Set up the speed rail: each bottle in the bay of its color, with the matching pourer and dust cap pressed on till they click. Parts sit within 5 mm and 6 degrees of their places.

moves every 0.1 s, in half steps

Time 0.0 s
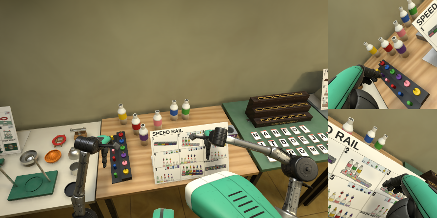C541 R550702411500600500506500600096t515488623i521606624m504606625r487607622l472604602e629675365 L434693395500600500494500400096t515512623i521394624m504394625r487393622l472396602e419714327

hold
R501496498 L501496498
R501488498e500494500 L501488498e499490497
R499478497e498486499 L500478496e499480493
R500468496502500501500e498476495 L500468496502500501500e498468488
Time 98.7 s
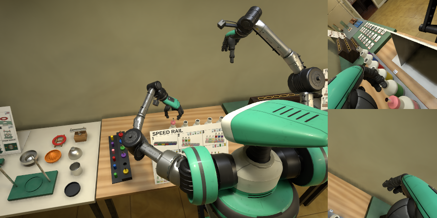C541 R572610474501600500492501600096t515488623i521606624m504606625r487607622l472604602e636612421 L511704469500600500400500507044t515483624i524424625m507424625r490460566l478461559e467673395

L502548501i500505500m500505500
L500540500t500496500i500505500m500505500
L500526500t500496500i500505500m500505500
L500514500i500505500m500505500
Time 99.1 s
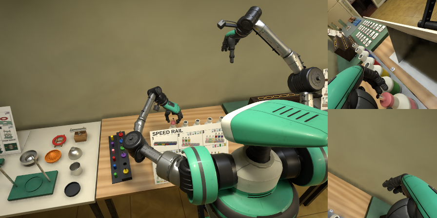C541 R572610474501600500492501600096t515488623i521606624m504606625r487607622l472604602e636612421 L511713469500600500400500507032t515478624i524431625m507430625r490460566l478461559e467677395

Lt500496500i500505500m500505500
Lt499496500i500505500m500505500
Lt499496500i500505500m500505500
Lt500501500i500506500m499500500
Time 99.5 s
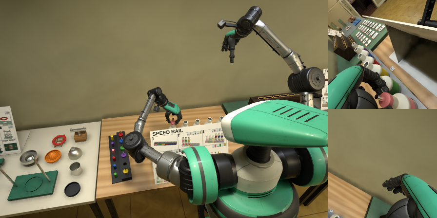C541 R572610474501600500492501600096t515488623i521606624m504606625r487607622l472604602e636612421 L511715469500600500400500507023t515475625i524437626m507436626r490460566l478461559e467677395

Lt501490498i499504499m499504498r500500499
Lt502480494i499507497m499508496r500500497l501499498
Lt502479494
Lt502482495i499508497m500508497r500500497l501499497
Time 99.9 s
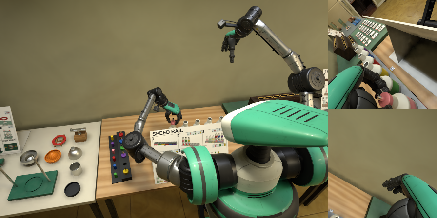C541 R572610474501600500492501600096t515488623i521606624m504606625r487607622l472604602e636612421 L511715469500600500400500507020t515473624i524438625m506437625r490460564l479461558e467677395

Lt501482495i498510497m500510497r500500497
Ll500500498
Lt502481494m500510496r500500497l500500498
L500504500
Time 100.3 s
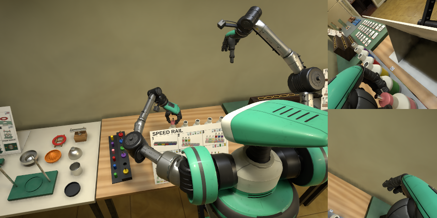C541 R572610474501600500492501600096t515488623i521606624m504606625r487607622l472604602e636612421 L511715469500600500400500507020t515473624i524438625m506437626r490460561l479460556e467677395

L500508500t502480494m500510496r500499497l500499498
L500512500t501479494i498510497l500499498
L498516499t502477492i498512496m500511495l500499498
L498518499t502474492i498513496m499512495r499499498l500499498
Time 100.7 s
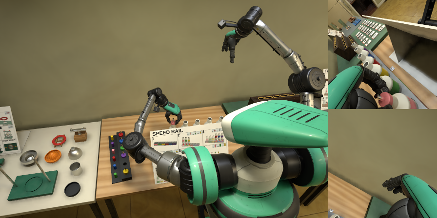C541 R573610474501600500492500600096t515488623i521606624m504606625r487607622l472604602e636612421 L511715469500600501400500507020t516472624i524438625m506437625r491459558l479459553e467677394

L497518501t502475491
Lr499499499
L499500502500500500500r500498499
hold
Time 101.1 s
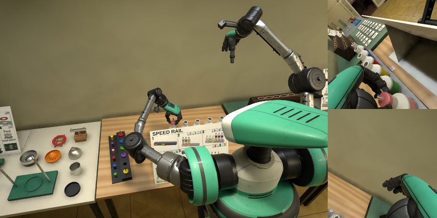C541 R573610474501600500492500600096t515488623i521606624m504606625r487607622l472604602e636612421 L511715469500600501400500507019t516472624i524438626m505437625r490458556l478458551e467677394

hold
hold
hold
hold
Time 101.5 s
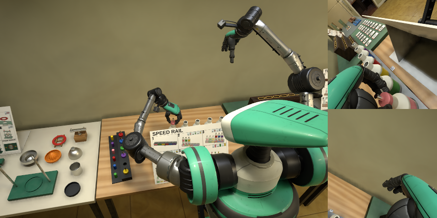C541 R572610474501600500492500600096t515488623i521606624m504606625r487607622l472604602e636612421 L511715469500600501400500507019t516472624i524438626m505437625r490457556l478458551e467677394

L498502499t501485496i499508497m500508497
L498500499497500501500t500497500i500501500m500501500
L498498499t500501500i500499500m500499500
L500494500t500501500i500498500m500498500
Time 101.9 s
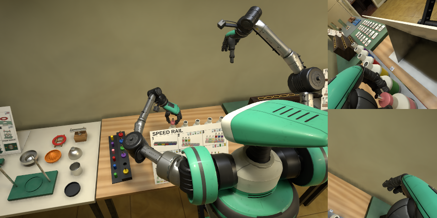C541 R572610474501600500492501600096t515488623i521606624m504606625r487607622l472604602e636612421 L511715469500600500400500507022t515474625i524437626m505436625r490457556l478458551e468677395

L500484500t500501500i500498500m500498500
L501468498502502501500t500502500i500498500m500498500
L497442496502506501500t500506500i500491500m500493500r500502502l500501502
L491422491500508500500t500509500i499488500m501490500r500501504l501502503
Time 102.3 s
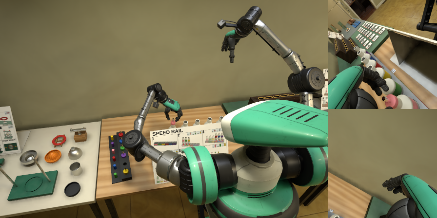C541 R572610474501600500492501600096t515488623i521606624m504606625r487607622l472604602e636612421 L510706469500600501400500509032t515478624i524430626m505430625r490458557l478459552e468675395

L474422480498510499500t500507500i499491500r500503505l501502505
L454440467498510499500r500501506l500500504
L430470457500510500500t500501500l500500502e467482464
L413496450500512500500r500500504l500500502
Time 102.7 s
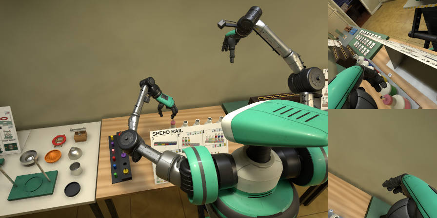C541 R573610474501600499492501600096t515488623i521606624m504606625r487607622l472604602e636612421 L499696461500600501401500517044t515483624i523424626m506424625r490460563l478460557e464670392

L404516450497512501500
L405530452497510501500r500500502l500500502
L408542456497510501500
L410546457500512500500r500500501
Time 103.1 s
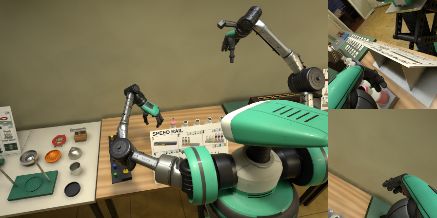C541 R572610474501600500492501600096t515488623i521606624m504606625r487607622l472604602e636612421 L480703450500600500403500525044t515483624i523424626m506424625r490460566l478460559e457671381

L411550455500512500500
L414552453499510502500l501501501
L419556448499510502500
L423558444497510501500e484496458
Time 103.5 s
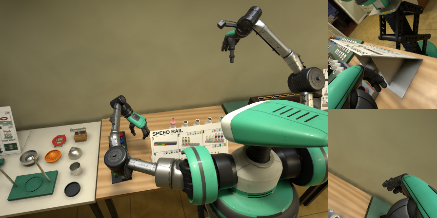C541 R572610474501600500492501600096t515488623i521606624m504606625r487607622l472604602e636612421 L464713441500600500405500531044t515483624i523424626m506424625r490460566l479461560e454672371

L431558439498510499500
L438558433500510500500
L446562426499512502500
L455560422499512502500
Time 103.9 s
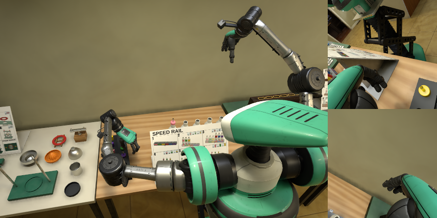C541 R572610474501600500492501600096t515488623i521606624m504606625r487607622l472604602e636612421 L449727424500600499408500540044t515483624i523424626m506424625r490460566l479461560e451671361

L465556421500510500500
L475550423500510500500
L484538440500508500500
L492524460500506500500
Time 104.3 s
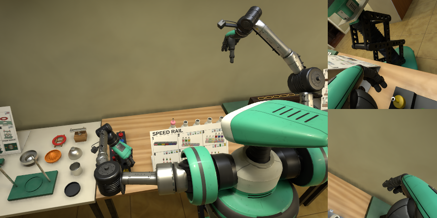C541 R572610474501600500492501600096t515488623i521606624m504606625r487607622l472604602e636612421 L445737410500600500411500546044t515483624i523424626m506424625r490460566l479461560e449668350

L497512480
L499504493
hold
hold
L500512504
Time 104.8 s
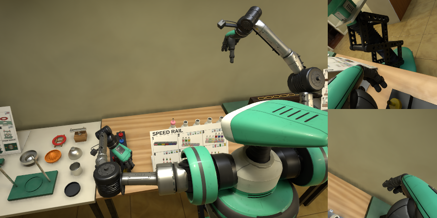C541 R572610474501600500492501600096t515488623i521606624m504606625r487607622l472604602e636612421 L444738408500600500412500547044t515483624i523424626m506424625r490460566l479461560e449667348

L498528508t500497500i500504500m500503500
L499544506t500495500i500506500m500505500
L499550502t500495500i500506500m500505500
L501542498t500495500i500506500m500505500
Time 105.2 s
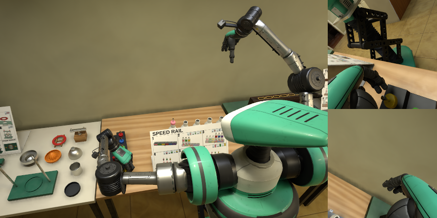C541 R572610474501600500492501600096t515488623i521606624m504606625r487607622l472604602e636612421 L444746409500600499412500547035t515479624i523429626m506428625r490460566l479461560e450671351

L501526498500500500500t500496500i500506500m500505500
L500512500t500496500i500507500m500505500
Lt500496500i500507500m500505500
Lt500495500i500504500m500505500
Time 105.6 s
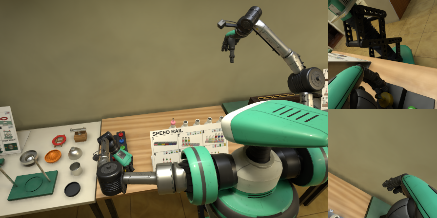C541 R572610474501600500492500600096t515488623i521606624m504606625r487607622l472604602e636612421 L444750409500600499412500547025t516474625i524436626m506434626r490460566l479461560e450672352

Lt499495500i500501499m500501500
L500500500t500495499i499506498m500503499
Lt501486496i499511497m500507497r500500498l500499498
Lt502477492i498515495m500512494r500500497l501500497
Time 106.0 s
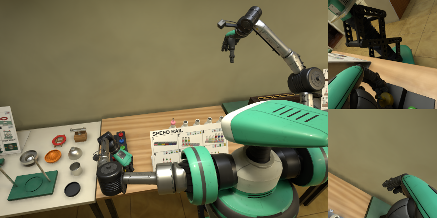C541 R572610474501600500492501600096t515488623i521606624m504606625r487607622l472604602e636612421 L444750409500600499412500547021t515473625i524437626m506435626r490460566l479461559e450672352

Lt502475491i498515495m499513494
L500496500t502474491i497515495m499513495r500500497l501500497
L500482500500498500500r500500497
L500464500500494500500t503475491i497515495r500500497l500500498
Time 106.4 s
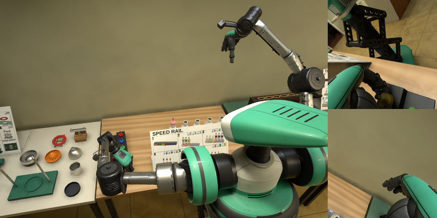C541 R572610474501600500492501600096t515488623i521606624m504606625r487607622l472604602e636612421 L444749409500600499411500546019t515472624i524439626m506436625r490460562l479461555e450671352

L503442504500486500500r500500497l500500498
L506426510500478500500
L516426529500474500500r500499497l500499498
L530434550501474498500
